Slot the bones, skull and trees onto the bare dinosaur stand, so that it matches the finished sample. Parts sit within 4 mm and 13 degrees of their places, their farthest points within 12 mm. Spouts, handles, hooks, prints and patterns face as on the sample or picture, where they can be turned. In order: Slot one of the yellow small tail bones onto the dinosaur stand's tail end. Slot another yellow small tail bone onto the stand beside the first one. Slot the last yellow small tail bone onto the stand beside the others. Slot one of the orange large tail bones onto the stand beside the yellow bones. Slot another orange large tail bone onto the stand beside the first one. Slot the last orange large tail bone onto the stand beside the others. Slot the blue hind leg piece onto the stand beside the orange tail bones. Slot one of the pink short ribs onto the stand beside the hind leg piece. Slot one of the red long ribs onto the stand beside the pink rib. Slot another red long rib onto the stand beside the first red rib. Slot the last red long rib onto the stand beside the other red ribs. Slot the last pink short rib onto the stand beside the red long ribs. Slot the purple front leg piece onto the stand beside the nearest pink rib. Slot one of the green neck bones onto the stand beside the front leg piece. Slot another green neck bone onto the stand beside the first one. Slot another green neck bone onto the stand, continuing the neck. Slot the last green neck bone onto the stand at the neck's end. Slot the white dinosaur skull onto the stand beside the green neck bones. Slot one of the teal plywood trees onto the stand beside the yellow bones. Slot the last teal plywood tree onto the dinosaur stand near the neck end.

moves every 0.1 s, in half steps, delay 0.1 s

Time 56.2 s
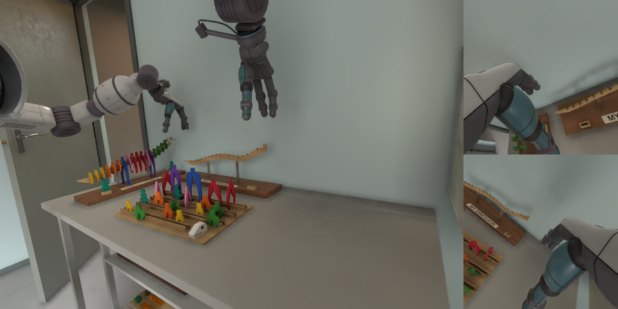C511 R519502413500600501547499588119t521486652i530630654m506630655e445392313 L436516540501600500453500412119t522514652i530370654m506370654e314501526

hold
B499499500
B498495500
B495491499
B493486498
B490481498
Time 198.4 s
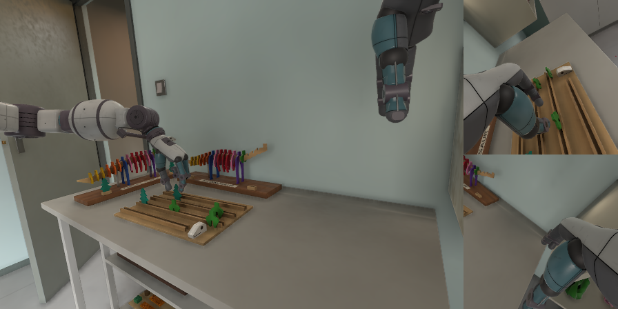C511 R561502343500600501551499586119t521486652i530630654m506630655e482392247 L452559441500600500409500542015t522467653i523417655m508446592e317500472

hold
L500500500
hold
L500502500
L499508498
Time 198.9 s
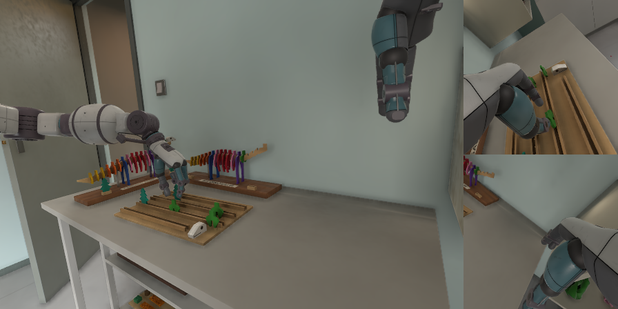C511 R561502343500600501551499586119t521486652i530630654m506630655e482392247 L451562441500600500410500544015t522467653i523417655m508446592e317501471

L499516498t500499500i500501500
L499524498t500496500i500504500
L500526500
L500522500t500496500i500505500
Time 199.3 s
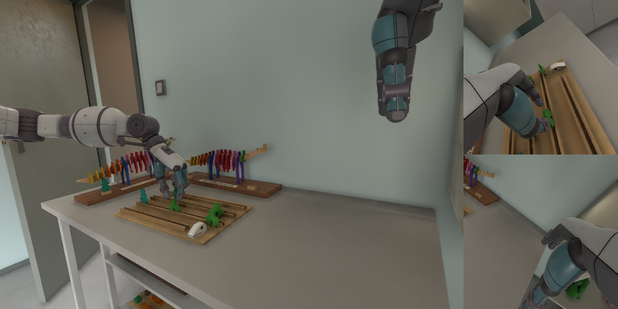C511 R561502343500600501551499586119t521486652i530630654m506630655e482392247 L451565440500600500410500544013t522466653i523418655m508446592e317503471

L500516500t500497500i501505500
L500510500t500497500i501505500
Lt500497500i501505500
Lt499497500i500505500
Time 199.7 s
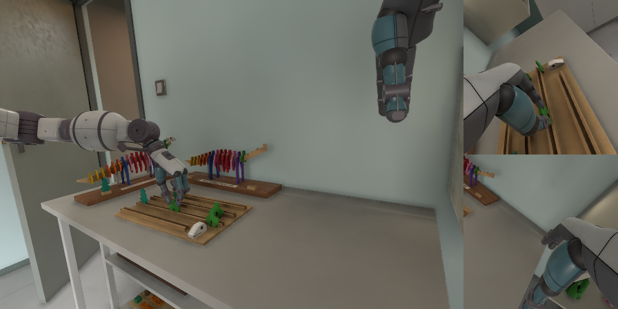C511 R561502343500600501551499586119t521486652i530630654m506630655e482392247 L451569440500600500410500544006t522461653i524424655m508446592e317505471

Lt499501500i500505500
Lt500498500i500503499
Lt501495499i501505498m501500497
Lt501491498i501507497m501500496
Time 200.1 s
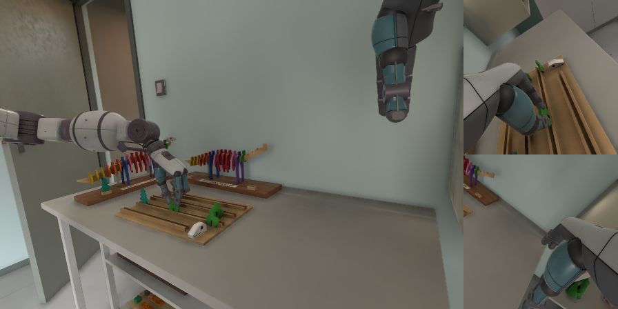C511 R561502343500600501551499586119t521486652i530630654m506630655e482392247 L451568440500600500410500544004t521461653i524428655m508446592e317505471

hold
Lt501491498i502509498m500500496
L500498500m500500496
L501482502m500500496
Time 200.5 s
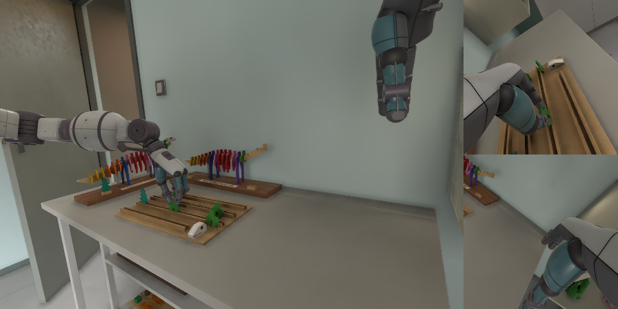C511 R561502343500600501551499586119t521486652i530630654m506630655e482392247 L451568440500600500410500544002t521459653i524428655m509446588e317505471

L505462504500498500500i501509497m500500496e502476506
L516440514502490499500e510464508
L530428526500480500500m500500496e517462508
L545428538500472500500e527462509
